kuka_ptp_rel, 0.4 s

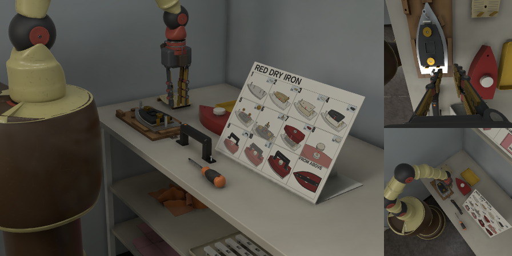R joints 10 8 39 103 -1 29 90, 494 -83 105, 0 -1 -100, 99 -16 1, 31. Torso joints 252. Base. Camera -667 -1412 701, 63 68 -37, 74 -68 1

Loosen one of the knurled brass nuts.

PTP_REL {A1 -1.42, A2 -3.64, A3 1.44, A4 4.49, A5 0.98, A6 -2.22, A7 43.91}
